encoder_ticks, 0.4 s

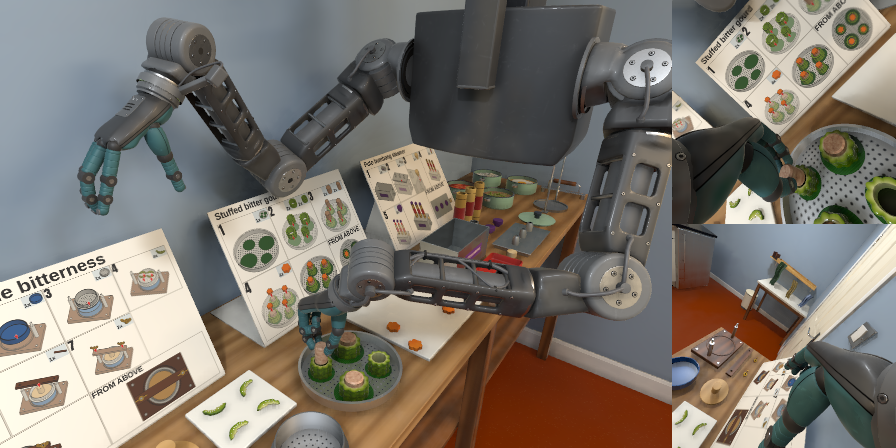R joints 45 20 -11 100 21 -103 14, 621 -265 1224, 0 0 -100, 100 0 0, 96, tips 15 -12 123, 21 106 124, 4 106 125, -13 107 122. L joints 26 9 -54 90 46 -66 -48, 419 -106 910, 14 -1 -99, 10 99 1, 16, tips 16 -30 124, 24 -62 125, 6 -61 125, -10 -43 56. Torso joints 495. Camera 888 315 1427, -71 -58 -40, -63 77 0
2555,2273,1925,3190,2291,871,2207,96,15,-12,123,21,106,124,4,106,125,-13,107,122,2342,2149,1435,3069,2574,1292,1504,16,16,-30,124,24,-62,125,6,-61,125,-10,-43,56,495

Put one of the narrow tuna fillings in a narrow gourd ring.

2555,2273,1925,3190,2291,871,2207,96,15,-12,123,21,106,124,4,106,125,-13,107,122,2338,2146,1430,3053,2567,1306,1496,2,17,-43,120,23,-56,123,6,-54,123,-10,-43,56,495
